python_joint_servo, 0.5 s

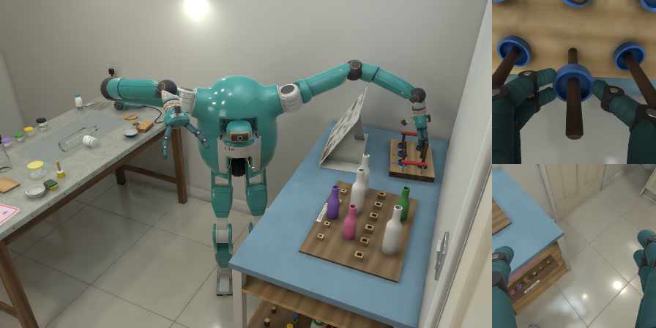R joints 115 88 -74 119 -95 59 -46, 532 -201 347, 71 27 -65, 35 -94 0, 126, tips 0 -75 146, 12 74 147, -12 74 147. L joints 90 128 -117 64 -62 55 106, 135 856 113, 9 29 -95, -93 36 2, 36, tips 0 27 146, 12 -26 146, -12 -26 147. Torso joints 466. Base. Camera 1798 -74 1037, -86 5 -51, 7 100 -1
right.servo_j([2.008, 1.542, -1.294, 2.076, -1.657, 1.038, -0.795])
right.gripper.move(0.126)
right.move_thumb(0.000, -0.075, 0.146)
right.move_index(0.012, 0.074, 0.147)
right.move_middle(-0.012, 0.074, 0.147)
left.servo_j([1.572, 2.241, -2.043, 1.125, -1.083, 0.964, 1.852])
left.gripper.move(0.036)
left.move_thumb(0.000, 0.027, 0.146)
left.move_index(0.012, -0.026, 0.146)
left.move_middle(-0.012, -0.026, 0.147)
torso.move(0.466)
base.move(0.000, 0.000, 0.000)

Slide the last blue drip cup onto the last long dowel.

right.servo_j([2.010, 1.544, -1.293, 2.078, -1.656, 1.039, -0.795])
left.servo_j([1.571, 2.226, -2.228, 1.241, -1.063, 0.679, 1.916])
left.gripper.move(0.021)
left.move_thumb(0.000, 0.019, 0.144)
left.move_index(0.012, -0.021, 0.145)
left.move_middle(-0.012, -0.019, 0.146)
